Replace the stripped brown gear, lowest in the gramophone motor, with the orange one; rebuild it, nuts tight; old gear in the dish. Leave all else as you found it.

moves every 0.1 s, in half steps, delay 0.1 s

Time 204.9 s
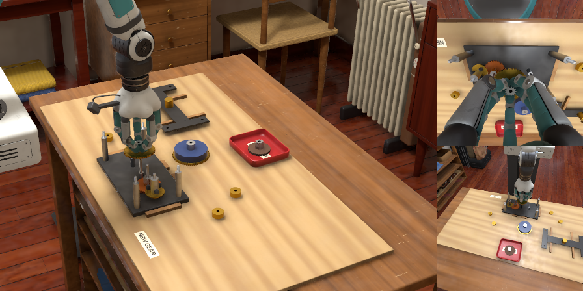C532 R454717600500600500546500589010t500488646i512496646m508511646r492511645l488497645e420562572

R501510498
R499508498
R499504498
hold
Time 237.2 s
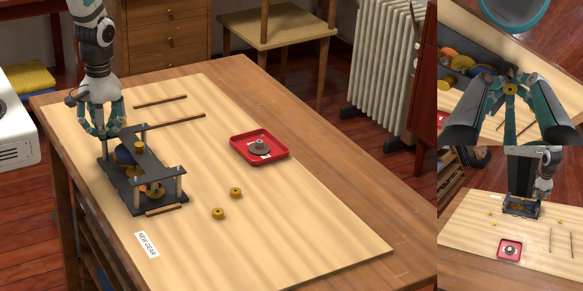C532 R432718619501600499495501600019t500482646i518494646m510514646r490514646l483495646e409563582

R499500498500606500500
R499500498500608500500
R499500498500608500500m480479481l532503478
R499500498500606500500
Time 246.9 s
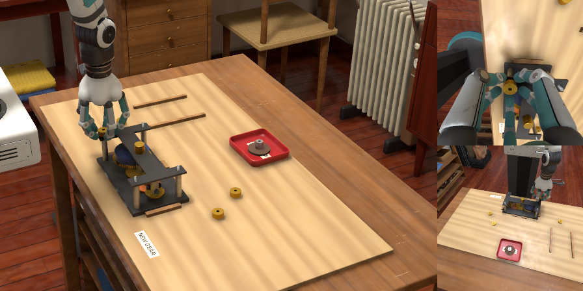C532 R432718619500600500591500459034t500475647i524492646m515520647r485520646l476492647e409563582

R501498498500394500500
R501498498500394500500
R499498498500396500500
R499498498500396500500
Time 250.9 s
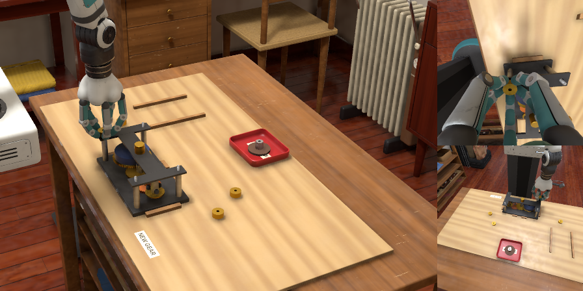C532 R432718619500600500578500437021t500482647i516494646m510515647r489515646l483494647e409563582

R499498496500606500500
R499498496500606500500
R499498496500604500500t500512494i486508491m490487491r508485491l519504489
R499498496498592499500t500506498i494504497m495494497r504493497l509502496
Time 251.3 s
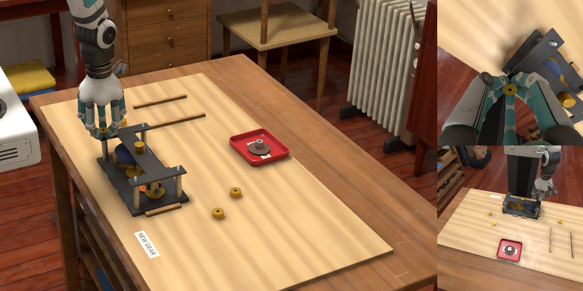C532 R432718619499600500521501402021t500482647i516494646m510515647r489515646l483494647e409563582

R499498496498578499500t500499500i500499500m501500500r501500500l500500501
R499498498500550500500i501500500r500501500l499500500
Rm500501499
R499500498501504498500t500500499i501501499m500501499r499500499l499499499
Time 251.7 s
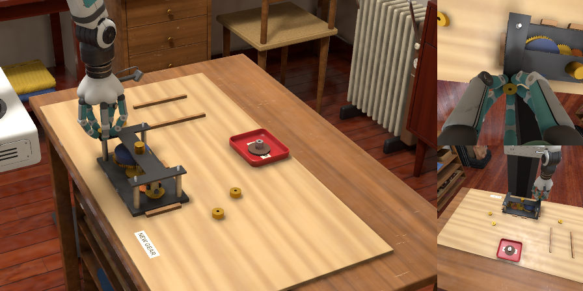C532 R432718619499600500464500407024t500480647i518493647m512516647r488517647l481494648e409563582

Rt500498499i502500499m500502499r498501499l499499499
Rt500494500i506499500m503505500r496504500l494497500
Rt500494500i506499500m503504500l494497499
Rt500497500i504500500r498503500l496498499
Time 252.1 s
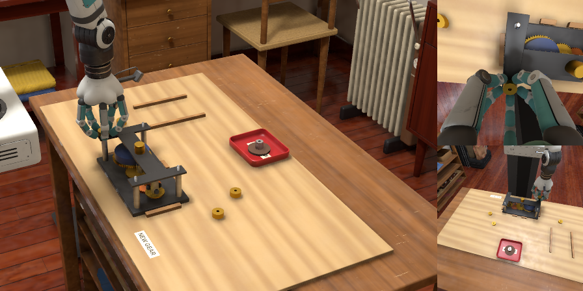C532 R432718619500600500464500407031t500477647i521492646m512519646r486519646l478493647e409563582

R501498498500496500500r500501500l499500500
R501498498500474500500m501500500r500499500
R499498498500448500500
R499496498500422500500i500500501r500499500
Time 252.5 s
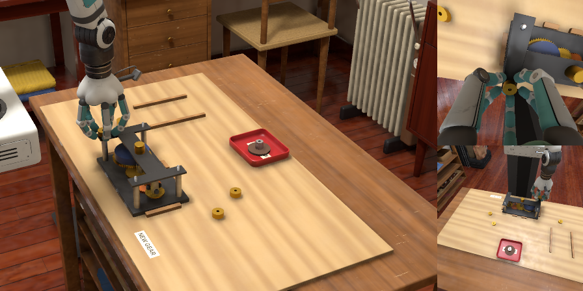C532 R432718619500600500471500404035t500475647i524492646m514521646r485521647l476492647e409563582

R499496498500404500500
R501498498500398500500
R501498498500396500500
R499498498499394502500
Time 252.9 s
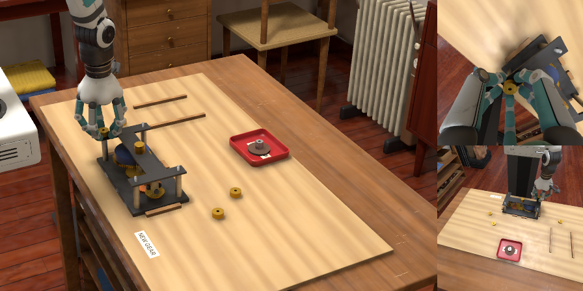C532 R432718619500600500545500410034t500475647i524492647m515520646r485520647l476492647e409563582

R499498498499394502500
R499498498500396500500
R501498498502396501500
R499498498502394501500
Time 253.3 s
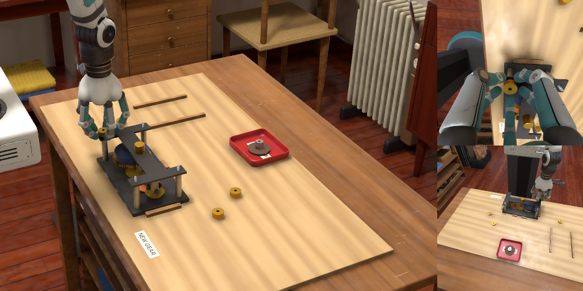C532 R432718619500600500595500468034t500475647i524492647m515520646r485520647l476492647e409563582

R499498498500394500500
R499498498500394500500
R501498498500394500500
R501500496500396500500
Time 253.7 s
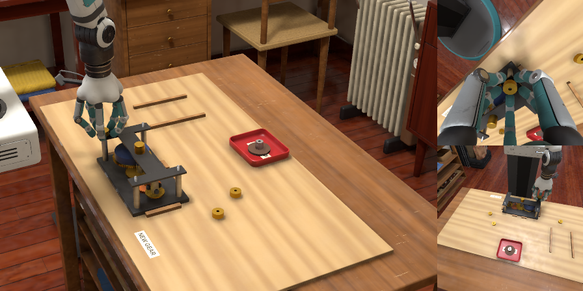C532 R432718619500600500593500536034t500475647i524492647m515520646r485520647l476492647e409563582

R499498498500396500500
R499498498500394500500
R499498498500394500500
R499498498500394500500
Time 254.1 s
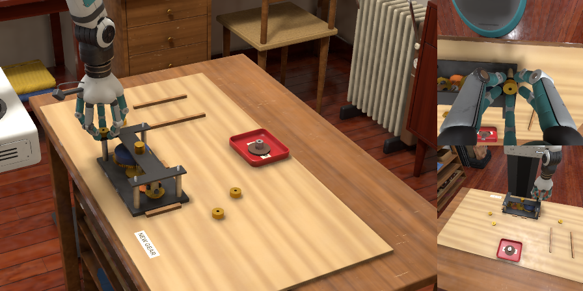C532 R432718619500600500532500595034t500475647i524492647m515520646r485520647l476492647e409563582

R499498498500396500500
R501498498500396500500
R501498498500394500500
R499498498500394500500t500501500i498501500m499499500r501499500l502501500
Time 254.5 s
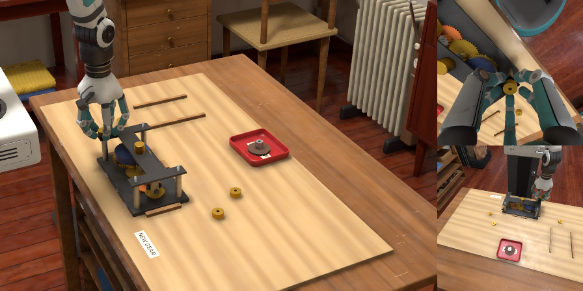C532 R432718619500600500456500590034t500475647i524492647m515520646r485520647l476492647e409563582

R499498498500394500500t500505500i494502500m497496500r503496500l505502500
R499498498500396500500
R501498498500408500500t500505500i494502500m497496500r503496500l505502500
R501500498500426500500t500505500i494502499m497496500r504496500l505502500
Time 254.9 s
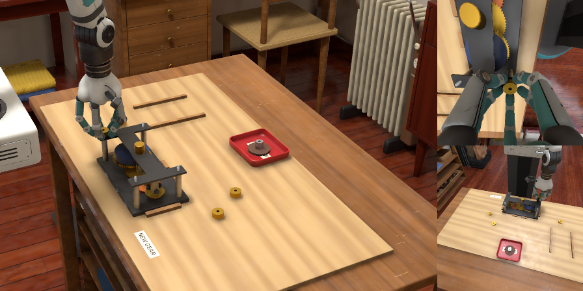C532 R432718619500600500406500533027t500479647i520494647m512517647r487517647l480494647e409563582

R499500498500456500500t500500499i498500499m497496500r504496500l505502500
R499498498502486501500t500502499i495501498m499497498r502498498l503501498
R499498498502522501500t500507496i489503494m495491494r506492494l510503494
R501500496500552500500t500511495i484505491m493488492r508490492l513505491
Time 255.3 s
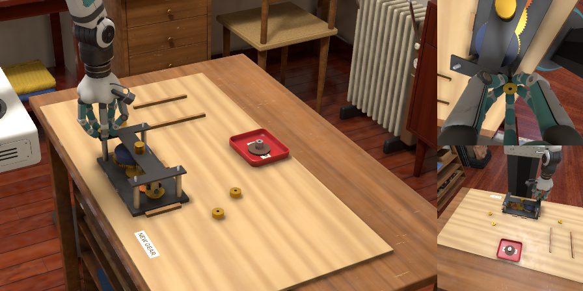C532 R432718619500600500400500507024t500480647i519494648m511516648r489515648l482494648e409563582

R499498498500576500500t500510495i485505492r507489493
R499498498500594500500i485505492m492488493r507488493l513504493
R499498498500602500500t500511494i483506490m491487491r508486491l515505491
R499496498500604500500t500512494i481506489m490485490r509485490l517505490
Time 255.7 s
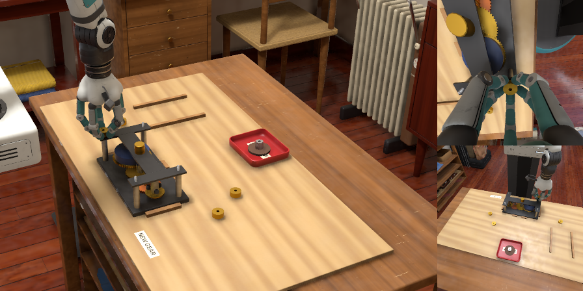C532 R432718619500600500423500564021t500481646i517494647m511515646r490515646l483495646e409563582

R499496498500606500500
R499496498500606500500
R499496498500606500500i482507489
R501496498500606500500
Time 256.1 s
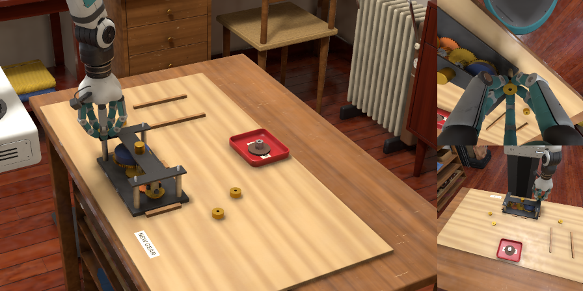C532 R432718619500600500490500600021t500481646i517494647m511515646r490515646l483495646e409563582

R501496498500604500500
R499496498501604498500
R499496498501606498500r508484491
R501496498500606500500
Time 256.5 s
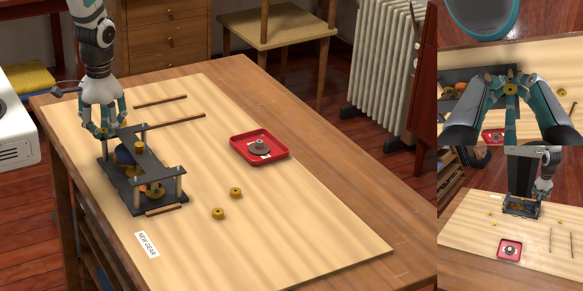C532 R432718619500600499563500578021t500482646i517495647m510515646r490515646l483494646e409563582

R501496498500606500500
R499496498500604500500
R499496498501604498500
R501496498501606498500
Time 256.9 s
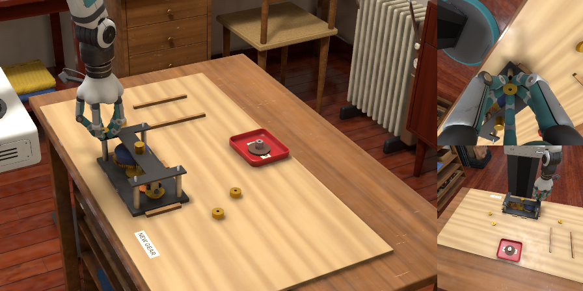C532 R432718619500600499599501511021t500481646i517495647m510515646r489515646l483494646e409563582

R499496498500606500500
R501496498502604501500
R501496498500604500500t500508496i487505493m495489494r505489494l512504494
R499496498500606500500
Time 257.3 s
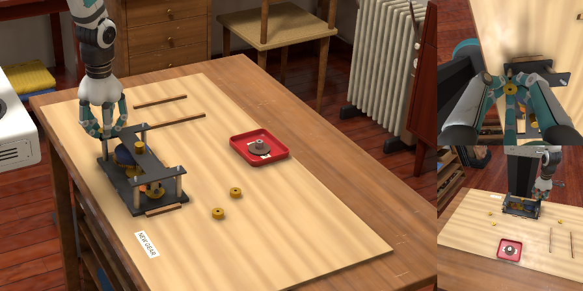C532 R432718619499600500578500438021t500481646i517494647m511515646r489515646l483494646e409563582

R499498498501606498500m494490494
R499498498501606498500t500509495i487509492m491491493r503485492l515500492
R499496498500604500500t500510495i487514491m488492493r502482491l518497491
R499496498500594500500t500511494i486517489m484492491r503480489l520494490
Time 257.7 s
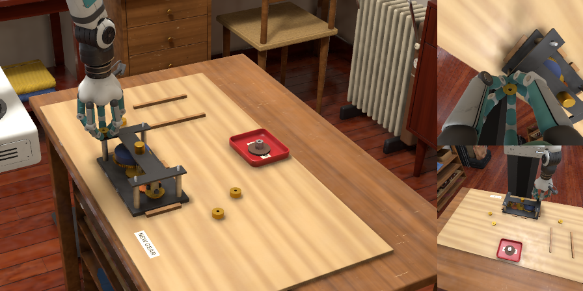C532 R432718619500600500512500401020t500482646i514489646m515511645r491516646l482501646e409563582

R501496496500580500500t500511494i486519489m482493491l520492490
R501496496500552500500i487520489l520490490
R499496498500522500500i487520489m483493491r506483490l521491490
R499496498r508484490l521491489
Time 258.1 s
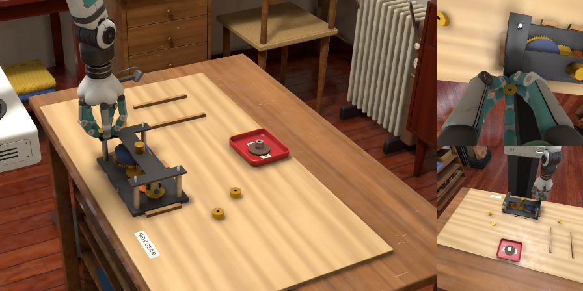C532 R432718619500600500465500406020t500482646i515491646m513512646r488514646l482498646e409563582

hold
Rm483493491l522491489
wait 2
R499494498m482493491
hold
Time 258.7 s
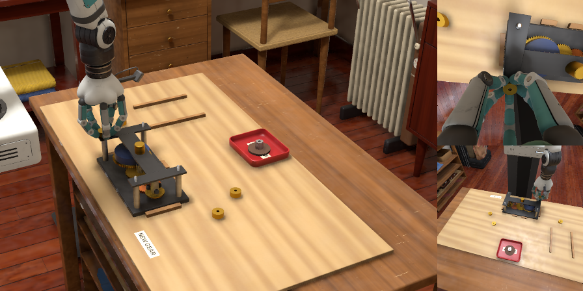C532 R432718619500600500465500406020t500482646i515491646m512513646r488514646l482496646e409563582

hold
R499494498500496500500t500510495i485512490m489490492r510487491l518500490
R499492498500492500500t500504498i493506496m494496497r505494496l509499496
R497492497500494500500t500499500i500499500m501499500r501500500l500501500
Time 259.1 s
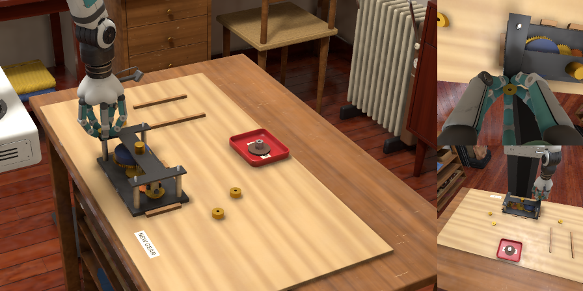C532 R432718619500600500465500406020t500482646i516494647m509515646r486512646l483493646e409563582

Ri501500500m501500500r500501500l499501500
Rl499500500
Rt500500499i500501499m500500499r500501499
Rt500499499i501500499m501501499r499502499l498499499
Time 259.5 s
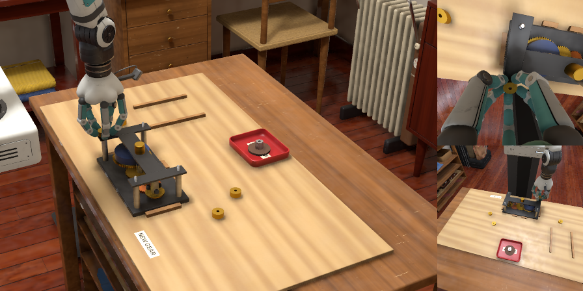C532 R432717619500600500469500405024t500480646i518492648m511516647r485513647l481493647e409562582

Rt500495500i506499499m504505500r497505500l494498500
Rt500492500i509499499m505506500r498507501l493498500
R501496498500496500500t500494501i507499500r499506501
R501482498500486500500i503500500m502502500l497500500
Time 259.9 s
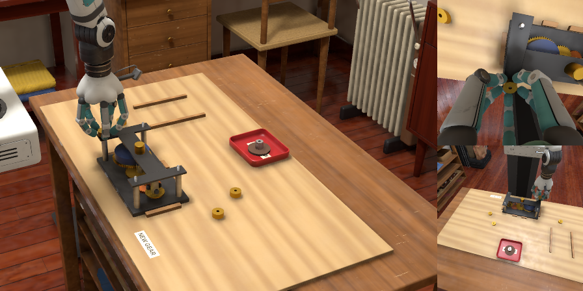C532 R432717619500600500468500405033t500476646i523492646m514520646r483517646l477492647e409562581

R501468498502474501500r501502500
R502464494502458501500
R510468493500446500500
R534476485500440500500
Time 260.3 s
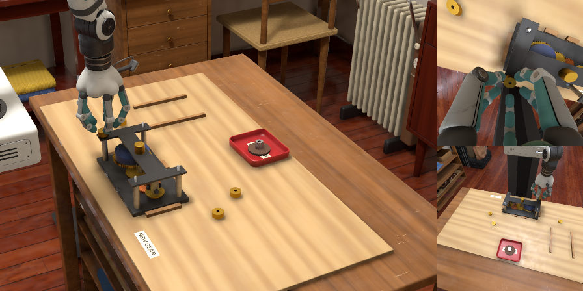C532 R432712618500600500487500401038t500472647i526491646m516522646r484521647l474492647e406560577

R557484475500438500500
R578492466500438500500
R590496461500438500500
R597500459500438500500
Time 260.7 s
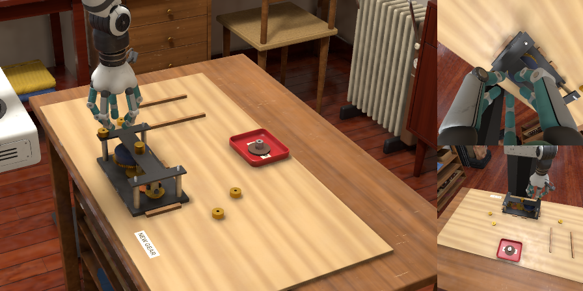C532 R443708614499600500532500405038t500472647i526492646m516522646r484521647l474492647e410559573

R595504459501438498500
R595506459501438498500
R593508458501438498500
R593512458498436499500
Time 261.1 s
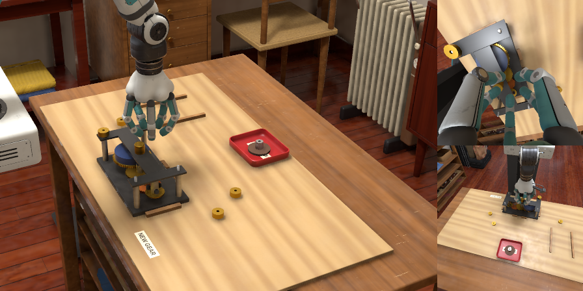C532 R464709606499600500571501429038t500472647i526492646m516522646r484521647l474492647e420562570

R593514460498436499500
R595518461501438498500
R593520460501438498500
R591526459501438498500
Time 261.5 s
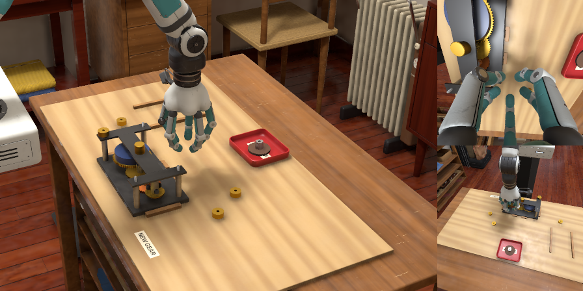C532 R485713597499600500595501469038t500472647i526492646m516522646r484521647l474492647e432568568

R588532463501438498500
R581540465501440498500
R567544469501444498500
R542542479500460500500
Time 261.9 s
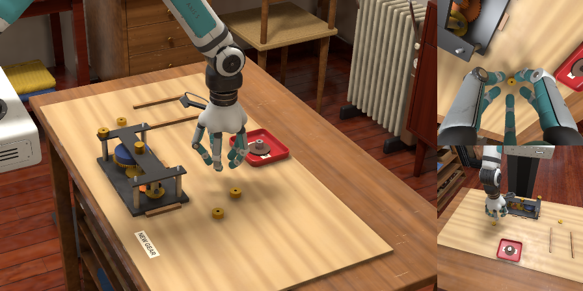C532 R504720589499600500599501514038t500472647i526492646m516522646r484521647l474492647e445578565

R519534491498476499500
R505516497499488498500
hold
hold
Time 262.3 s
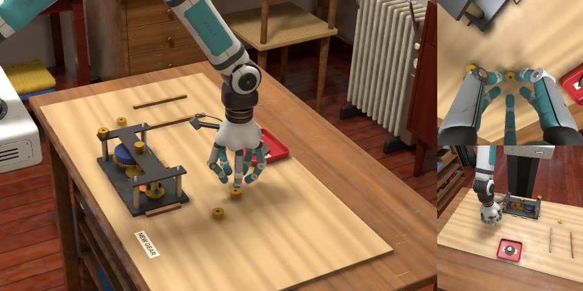C532 R510728587499600499594501535038t500472647i526492646m516522646r484521647l474492647e451585565

hold
hold
R499500498
R498500499
R498500499
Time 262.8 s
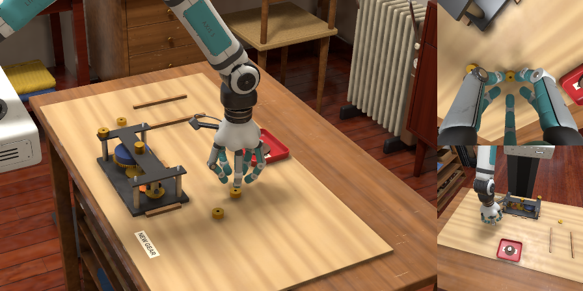C532 R510727587500600499594500535038t500472647i526492646m516522646r484521647l474492647e450585565

R500500500
hold
hold
R499500498
R499512498
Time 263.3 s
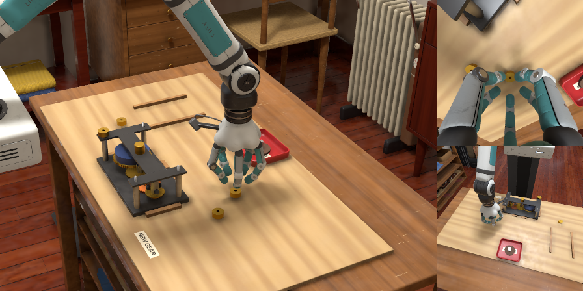C532 R510728587500600499594500535038t500472647i526492646m516522646r484521647l474492647e451585565

R499524498
R498536499
R498540499
R499530498
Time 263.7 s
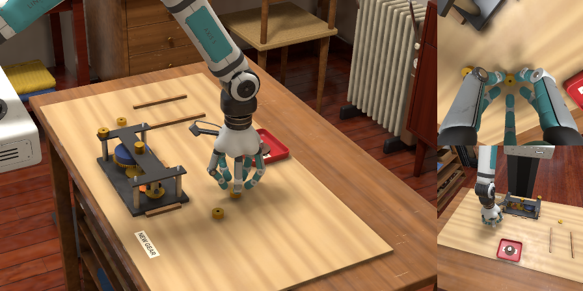C532 R510733587500600499594500535038t500472647i526492646m516522646r484521647l474492647e453588566

R499518498
hold
hold
Rt500502500i499500500r501499500l502501500
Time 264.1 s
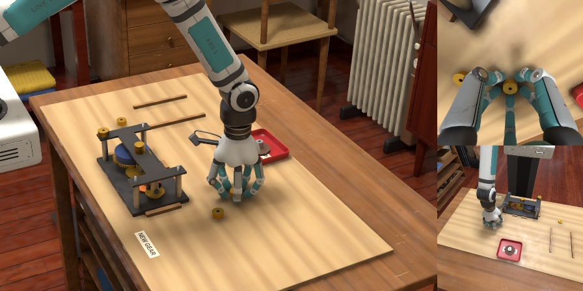C532 R510738587500600499594500535038t500472647i526492646m516522646r484521647l474492647e455592567

R499500498t500505500i496501500m498497500r503496500l505502500
Rt500505500
Rt500505500i496502500m498497500r503496500l505501500
Rt500505500i496502500m497496500r503496500l505501500
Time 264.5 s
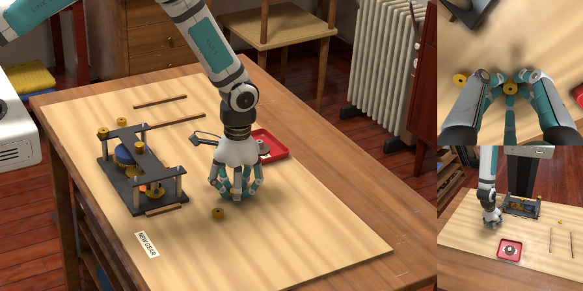C532 R510738587500600499594500535031t500477647i523492646m514520646r487518647l478493647e455592567

Rt500505500i496502500r503496500l505501500
Rt500505500i495501500m497496500r503496500l505502500
Rt500501500i495501500m497496500r501499500l506502500
Rt500500499i500500499m497496500r500500499l501500499
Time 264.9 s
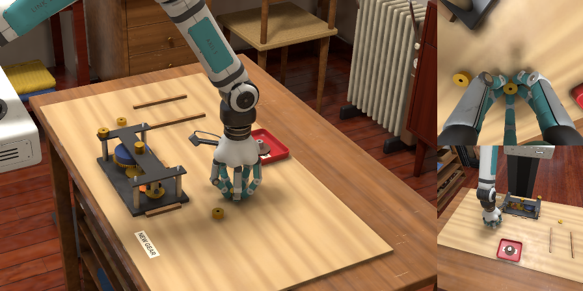C532 R510738587500600499594500535023t500481647i520494647m512516647r488516648l482494648e455592567

Rt500507496i492503495m496495496r506492495l509503495
Rt500516492i480506488m489485489r513482487l520507487
Rt500523486i471510480m483477480r519474479l530510478
Rt500523485i469510478m482475478r520473476l532510476
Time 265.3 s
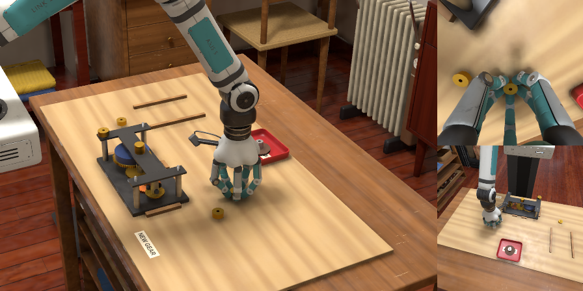C532 R510738587500600499594500535020t500483646i518494646m511515646r489515647l483495647e455592567

Rt500522486i471510479r520473477l531508477
hold
hold
R498486499i472511479l531507477
R498474499500498500500
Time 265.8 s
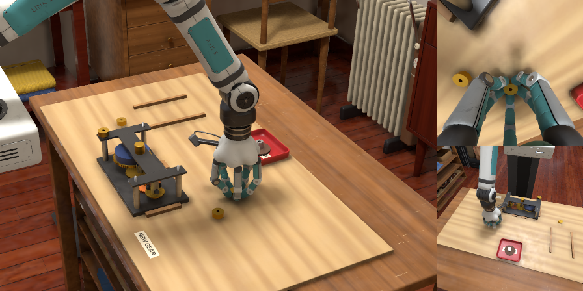C532 R510738587500600499594500535019t500484646i517494646m511515646r489514646l484496646e455592567

R496462499500482500500
R492452498500462500500
R487450496502434501500
R478452496502410501500
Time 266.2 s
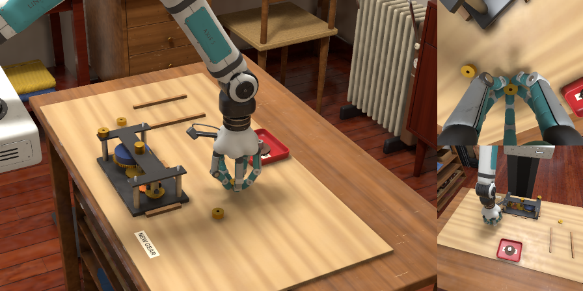C532 R509731587500600499588500548019t500484646i517494646m511515646r489514646l484496646e451586566

R473456494500398500500
R468458495500394500500
R464462494500394500500
R462464495500394500500
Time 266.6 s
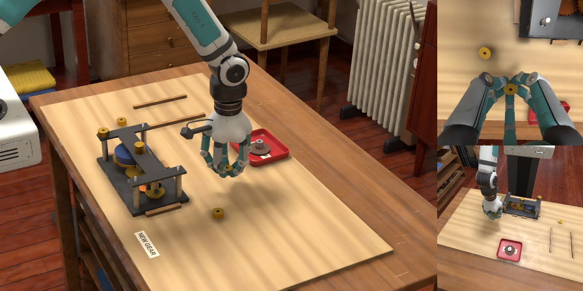C532 R504721586500600500535500594019t500484646i517494646m511515646r489514646l484496646e445578564

R460468495499394502500
R458470494499394502500i472512479m481475478r521474477l531506477
R456474494500394500500
R454476493500394500500
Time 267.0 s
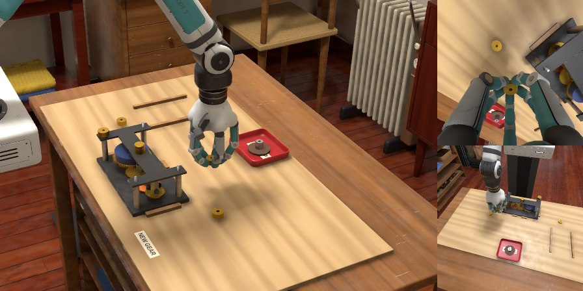C532 R495715585500600500458500591019t500484646i517494646m511515646r489514646l484495646e438571562

R452478493500394500500
R452480493500394500500
R452488493500396500500
R454494493499402502500
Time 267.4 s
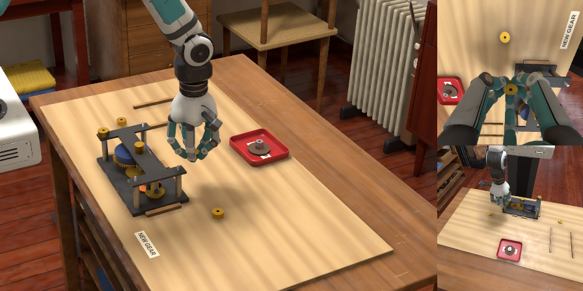C532 R485710584500600500406500534019t500484646i517494646m510515646r489514646l484495646e430565561

R466504494499426502500
R481512494502454501500
R493510496502478501500
hold
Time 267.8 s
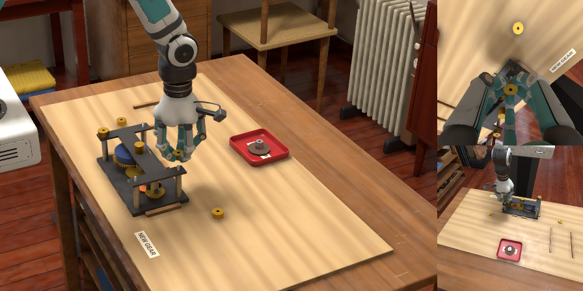C532 R478711583500600500402500479019t500484646i517494646m510515646r489514646l484495646e428563561

R499498498
hold
R499500498
R499508498
R499518498
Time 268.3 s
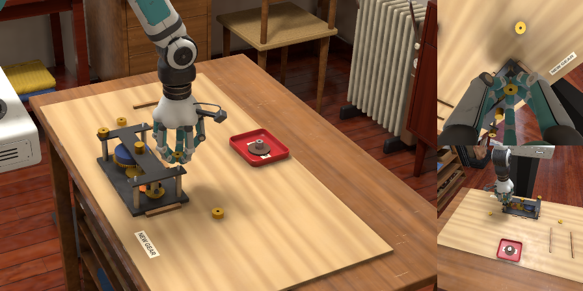C532 R478712583500600500403500476019t500484646i517494646m510515646r489514646l484495646e428563561

R499518498t500521487i472512480m482474477r522475477
R501516498
R499514498
R499512498
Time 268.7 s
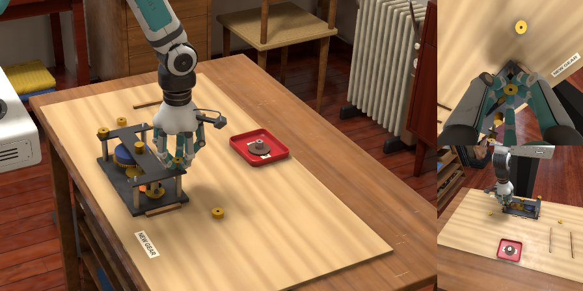C532 R478716583500600500403500476019t500484646i517494646m511515646r489514646l484495646e431565562

R499506498
hold
hold
R499500498500526500500
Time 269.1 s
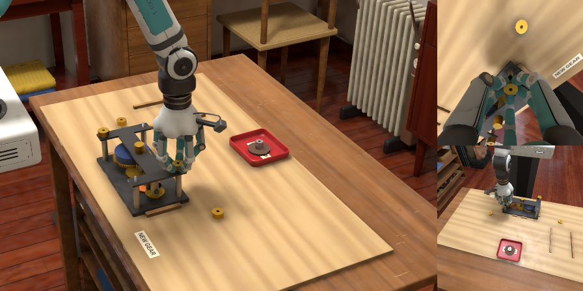C532 R478717583500600500403500476019t500483646i517494646m511515646r489514646l484495646e432566562

R499500498500558500500
R499500498500584500500
R499500498500598500500
R499500498500606500500
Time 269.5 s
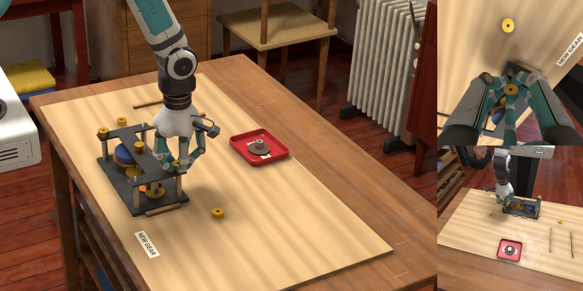C532 R478717583500600500401500513019t500483646i517494646m511515646r490514646l484495646e432566562

R499500498498608499500i472514479l531505478
R499500498498608499500
R499500498500608500500
R499500498500608500500
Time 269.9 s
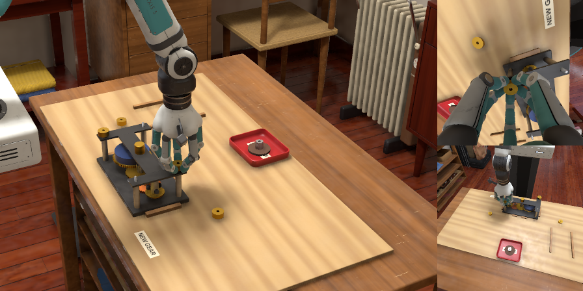C532 R478717583500600500439501579019t500483646i517494646m511515646r490514646l484495646e432566562

R499500498500608500500
R497500497500606500500
R497500497500606500500
R497500497500608500500
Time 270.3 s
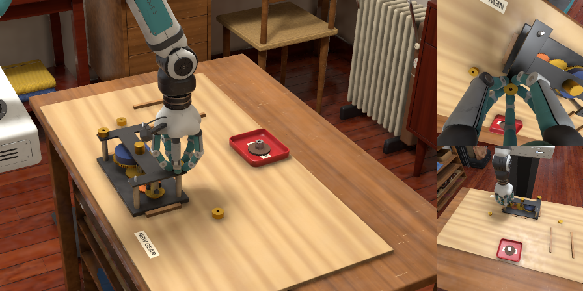C532 R478717583500600500514500599019t500483646i517494646m511515646r489514646l484495646e432566562

R496500499500608500500
R498500499500606500500
R498500499500606500500
R498500499500606500500
